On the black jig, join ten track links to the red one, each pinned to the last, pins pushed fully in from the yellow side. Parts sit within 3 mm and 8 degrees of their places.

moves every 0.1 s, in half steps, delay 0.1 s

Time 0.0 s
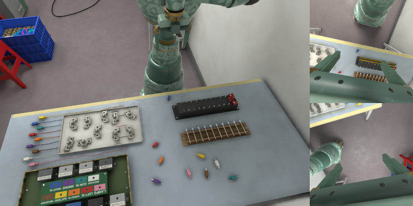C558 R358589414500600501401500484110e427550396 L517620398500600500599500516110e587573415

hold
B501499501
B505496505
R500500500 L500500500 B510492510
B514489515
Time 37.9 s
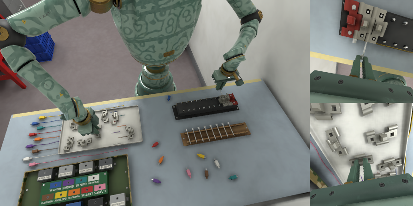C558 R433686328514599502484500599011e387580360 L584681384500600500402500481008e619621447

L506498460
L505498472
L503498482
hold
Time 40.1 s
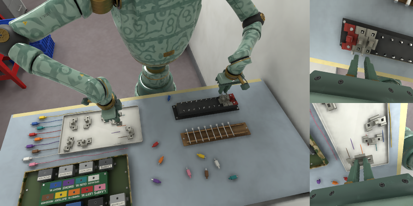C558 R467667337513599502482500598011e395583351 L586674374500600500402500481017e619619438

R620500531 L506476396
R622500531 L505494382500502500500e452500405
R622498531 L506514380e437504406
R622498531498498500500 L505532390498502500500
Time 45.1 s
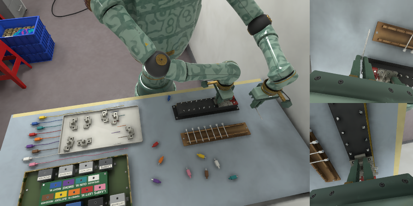C558 R580677366513599503480500598031e502606356 L616671352500600500401500483008e617613424

R500500502
hold
R496488501
R490466499
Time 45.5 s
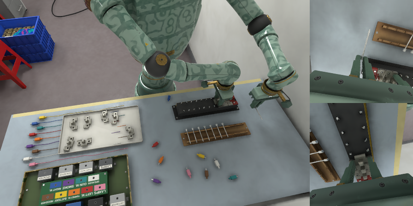C558 R580677367513599503479500598034e502606356 L616671352500600500401500483008e617613424

R466458495
R432464493e434496442
R402478489e413504438 L490498508
R386490487500500502500e401504442 L476498521
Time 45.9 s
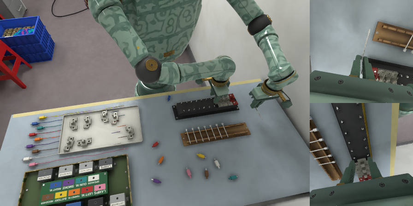C558 R566669365514599503479500598034e489604344 L615671352500600500402500483008e618613425

R379500488499498504500 L457500539
R379502488500498506500 L439502555
R378502485500498506500 L425502566
R375502487500498506500 L417502574
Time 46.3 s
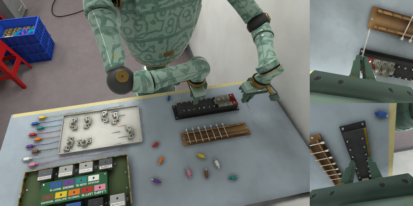C558 R540668361512599502478500598034e467603334 L603671363501600499402501483008e620615434

R377502487500498506500 L415502575
R377502487499496506500 L413502575
R378502485499496506500 L416504578e495516536
R378502485500498506500 L426508580
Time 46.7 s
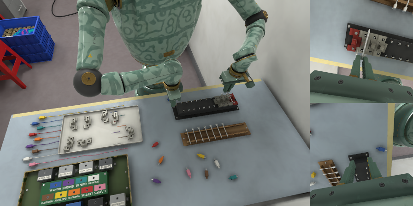C558 R517669359509600502476501597034e449600331 L586672378500600499401500483008e621617441

R377502487500498506500 L444520572
R377502487499498506500 L469534558
R378502485499496506500 L489536536
R377502487 L496532516
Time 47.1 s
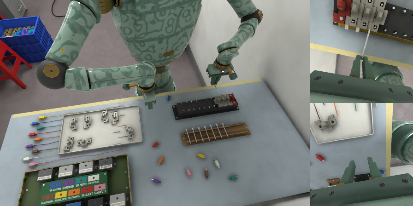C558 R487669355505600501474501597034e417592337 L576678392500600500402500483008e619621451

R377502487500498506500 L500522502
R377502487500498506500
R377502487499498506500
R379500488499498504500
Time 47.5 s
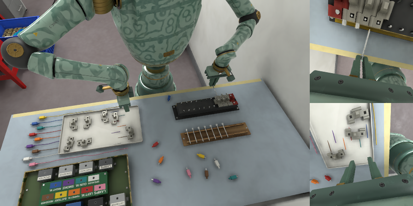C558 R461669351502600500473500596034e394582351 L576681393500600500402500483008e618622452

R386508487501498504500
R395526490499498504500
R423540493
R462542494500500502500
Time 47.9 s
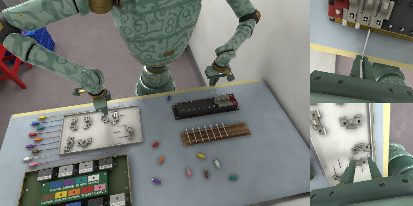C558 R439675349501600500471500596034e384575364 L576681393500600500402500483008e618622452

R488532499
R498516500
R500502500
hold
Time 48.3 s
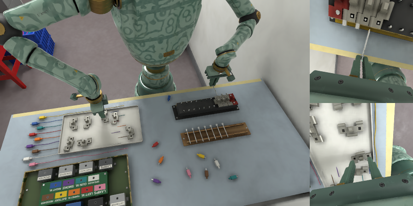C558 R438679349500600500472500596034e385576363 L576681393500600500402500483008e618622451

hold
hold
R502516499 L500500500
R502532499500498500500
R500534500 L499500496
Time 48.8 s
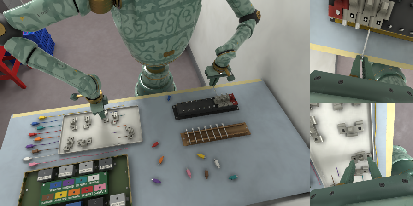C558 R438680349500600500472500596034e385577362 L576681393500600500402500483008e618622451

R500526502 L500500494
R500514502 L502498492
L502498492
hold
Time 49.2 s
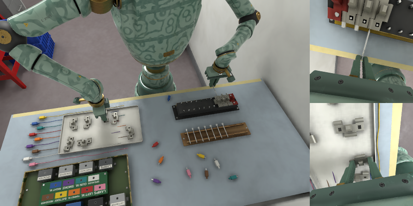C558 R438686349500600500471500596034e387580360 L576681391500600500402500483008e618622450

hold
hold
R500498500500500500466 L504500484
L506500468
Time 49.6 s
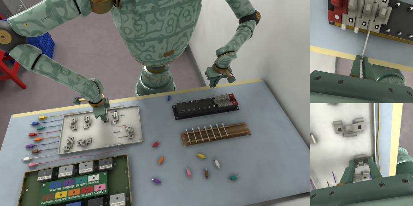C558 R438686349500600500471500596033e387580360 L577681389500600500402500483008e618622449

R500500500 L506498460
L507498456
L507498458
L507500463
